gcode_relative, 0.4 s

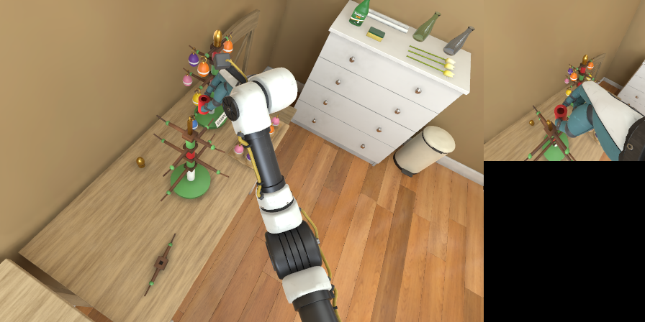R 576 -632 432, 49 28 -83, 49 -87 0, 13, tips 15 25 124, 15 62 126, 7 45 63, -10 42 56, -22 42 51. Base. Camera 342 -238 904, 13 -52 -84, -86 -48 16

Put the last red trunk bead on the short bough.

G91 G1 X6.5 Y6.9 Z-0.6 A0.3 B0.0 C0.3 S0.0
